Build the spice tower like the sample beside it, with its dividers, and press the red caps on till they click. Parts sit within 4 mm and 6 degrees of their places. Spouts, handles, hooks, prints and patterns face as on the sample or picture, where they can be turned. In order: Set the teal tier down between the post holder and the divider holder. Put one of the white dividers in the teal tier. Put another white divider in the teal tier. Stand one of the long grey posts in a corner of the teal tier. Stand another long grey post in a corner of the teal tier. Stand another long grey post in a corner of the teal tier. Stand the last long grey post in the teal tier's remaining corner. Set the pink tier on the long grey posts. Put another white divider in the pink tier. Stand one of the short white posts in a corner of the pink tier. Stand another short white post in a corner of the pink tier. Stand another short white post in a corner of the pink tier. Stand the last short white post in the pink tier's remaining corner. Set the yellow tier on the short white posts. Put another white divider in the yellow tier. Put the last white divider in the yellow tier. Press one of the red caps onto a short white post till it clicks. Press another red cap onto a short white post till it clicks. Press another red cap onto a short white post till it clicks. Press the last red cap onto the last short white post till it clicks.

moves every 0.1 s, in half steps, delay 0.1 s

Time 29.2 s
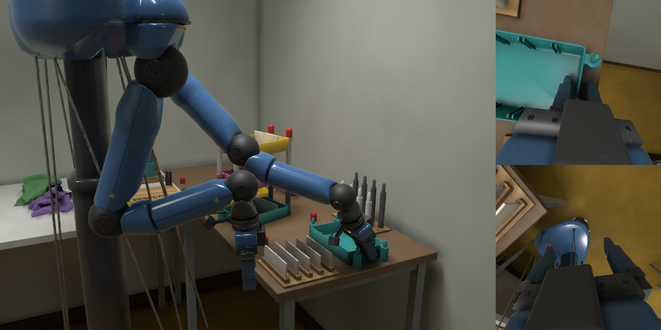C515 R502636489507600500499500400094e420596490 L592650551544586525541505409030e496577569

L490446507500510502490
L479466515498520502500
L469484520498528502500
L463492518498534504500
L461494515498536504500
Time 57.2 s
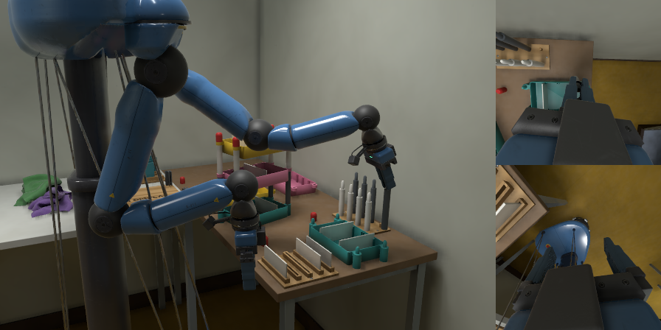C515 R502636489507600500499500400094e420596490 L607603561539592511527500404010e509566575

L489500449500502500500
L492512474
L497510492
L500504500
hold
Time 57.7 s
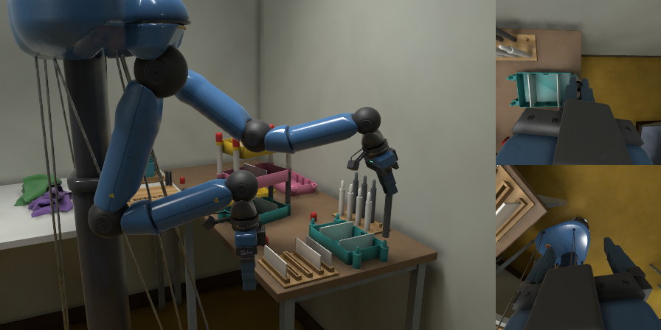C515 R502636489507600500499500400094e420596490 L605604552539592510525500403010e508565572

hold
L496506498
L494512496500502498500
L496516496
L498518498
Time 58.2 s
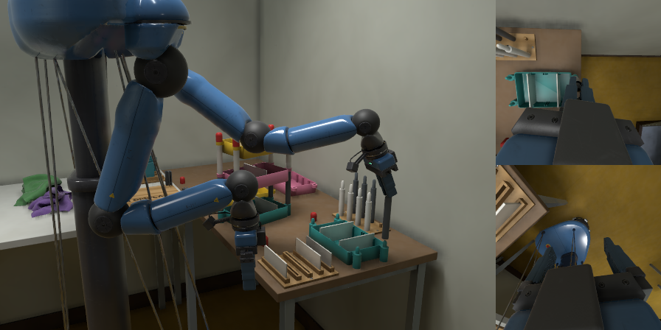C515 R502636489507600500499500400094e420596490 L604606551540591510525500403010e506567572

L500522500
L500524500
L498528500500500500500
L498536500
L500540502
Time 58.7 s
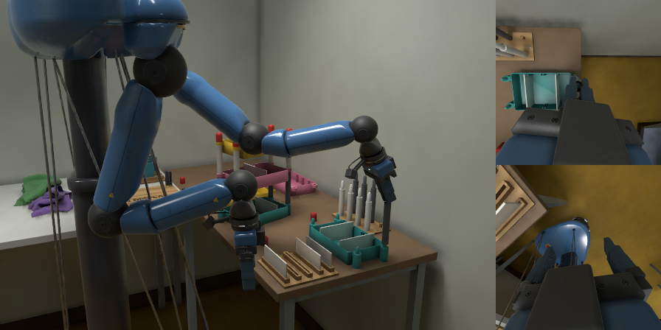C515 R501636489507600500499500400094e420596490 L604611551541591510525500403010e506568572

L502536502
L500530502
hold
L500516502
L500504502
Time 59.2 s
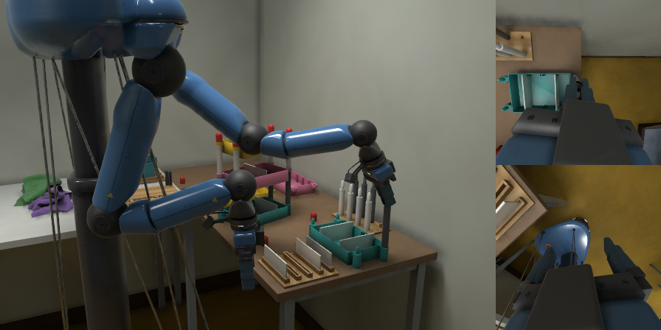C515 R501636489507600500499500400094e420596490 L604612551541591510525500403010e506568572

L500502500
hold
hold
L498500500500500500524
hold
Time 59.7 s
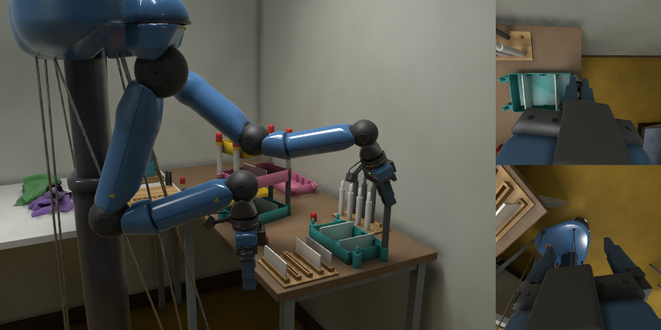C515 R502636489507600500499500400094e420596490 L604612551540591510525500403010e506568572

hold
hold
hold
hold
hold
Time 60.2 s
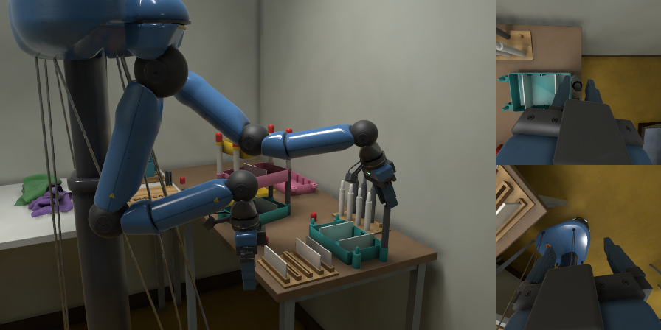C515 R502636489507600500499500400094e420596490 L604612551540591510525500403034e506568572

L500488500
L500472502
L499454512500498500500
L500446526498496502500
L503462554498490502500
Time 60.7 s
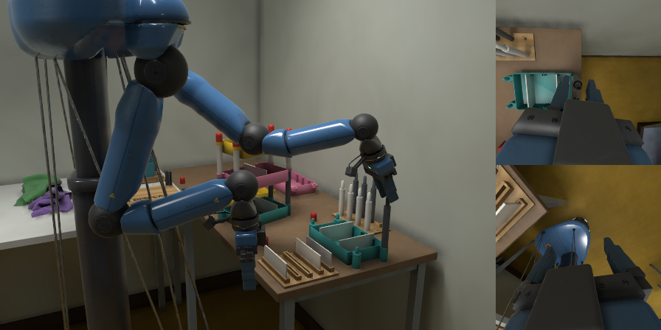C515 R502636489507600500499500400094e420596490 L604605553540591510526500403034e507567573

L505486580500486502500
L508504594500484502500
L510512598500484500500
L508516600500484500500
L508516598500484502500
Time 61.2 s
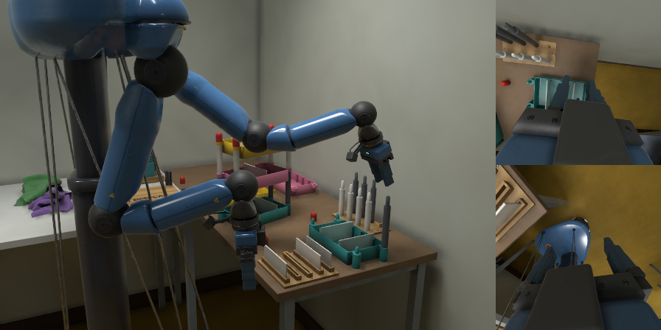C515 R502636489507600500499500400094e420596490 L606603576537592515539500408034e508568584

L510514598500484500500
L510512598500484500500
L510514600500482500500
L512514597502482498500
L514514591502484498500
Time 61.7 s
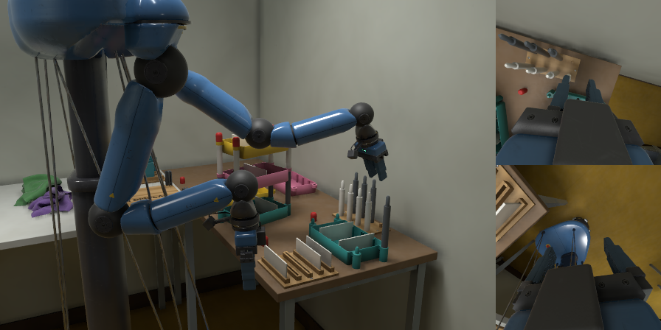C515 R502636489507600500499500400094e420596490 L609607604534592521553500415034e511566595

L515510581502488498500
L512506559502490498500
L508504536502494498500
L503502516
hold
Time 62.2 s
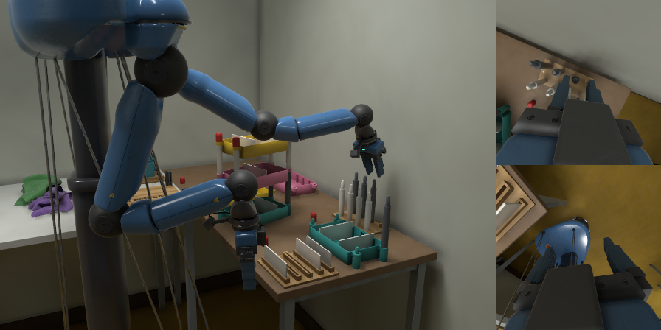C515 R502636489507600500499500400094e420596490 L613610621533591525561500421034e514562601

hold
hold
L500512500500498502500
L502524502
L502536502
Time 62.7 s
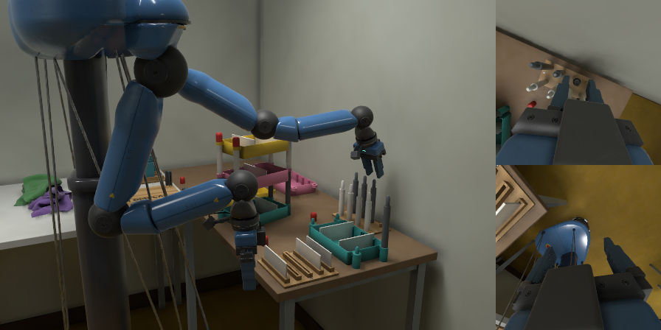C515 R502636489507600500499500400094e420596490 L613613621532591525561500421034e514561601

L502542500
L500536500
L500524500
L500514500
hold
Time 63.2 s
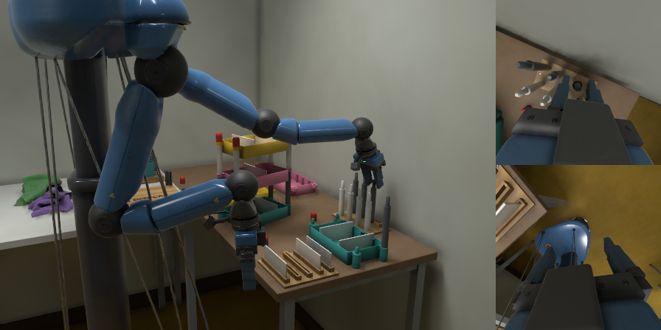C515 R502636489507600500499500400094e420596490 L613621621532591525561500421034e515561601

hold
L500498500500500500466
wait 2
L498500498
hold
L500500500
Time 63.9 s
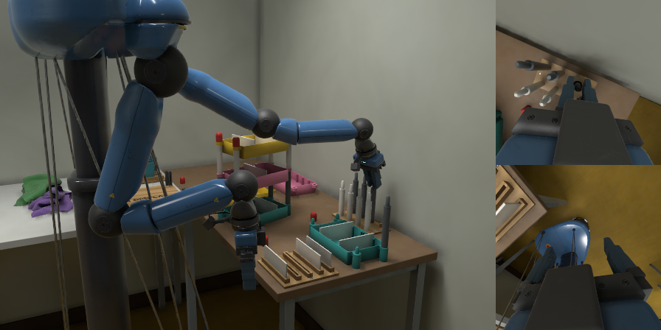C515 R502636489507600500499500400094e420596490 L613621621532591525561500421011e515561601

hold
hold
L500496500
L500486500
L500474498
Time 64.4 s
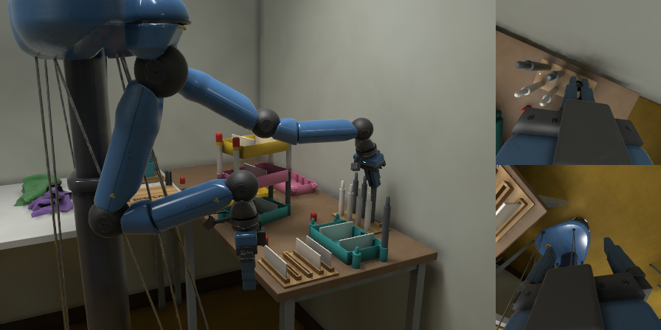C515 R502636489507600500499500400094e420596490 L613620621532591525561500421010e515561601

L499460492
L503450480500502500500
L507460451502504498500
L509476423502506498500
L502484408502508500500
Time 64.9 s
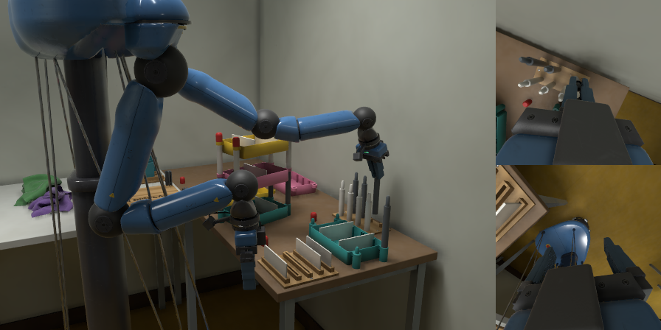C515 R502636489507600500499500400094e420596490 L614610611534591525559500419010e515561596

L492484404500508500500
L478484405500508498500
L468484408500508498500
L456484413500508502500
L449484417500508502500
